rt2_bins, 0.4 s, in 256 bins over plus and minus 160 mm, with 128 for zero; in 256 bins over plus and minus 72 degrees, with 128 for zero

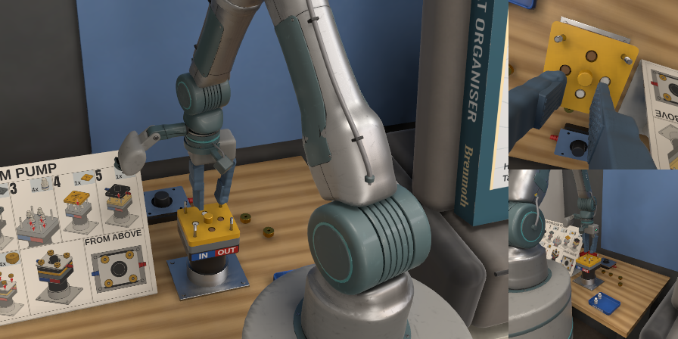R 465 135 200, 0 0 -100, -7 100 0, 28. Base. Camera -619 366 1086, 77 -24 -59, -26 -96 5

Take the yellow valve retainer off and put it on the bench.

0 125 128 103 128 128 128 176 128 128 128
